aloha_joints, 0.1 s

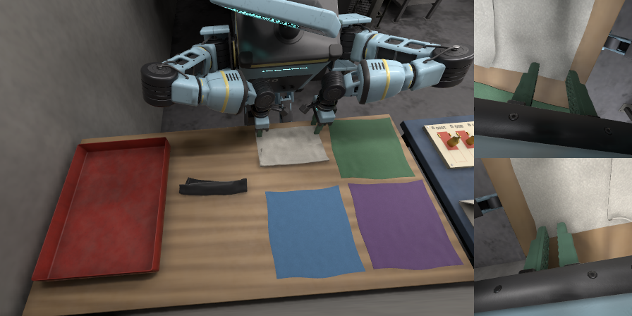R joints 146 32 -108 138 -80 72 11, 324 -109 871, 0 0 -100, 100 1 0, 13. L joints 142 35 -105 140 -82 75 12, 322 119 871, 1 -1 -100, -100 -1 -1, 37. Torso joints 326. Base. Camera 863 -209 1597, -51 0 -86, 7 100 -4
[2.487, 0.613, -1.828, 2.441, -1.430, 1.315, 0.215, 0.33, 2.549, 0.555, -1.886, 2.408, -1.392, 1.252, 0.190, 0.12, 0.326, 0.000, 0.000, 0.000]

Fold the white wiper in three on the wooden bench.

[2.489, 0.616, -1.824, 2.434, -1.422, 1.319, 0.206, 0.37, 2.549, 0.556, -1.884, 2.401, -1.388, 1.255, 0.182, 0.37, 0.326, 0.000, 0.000, 0.000]
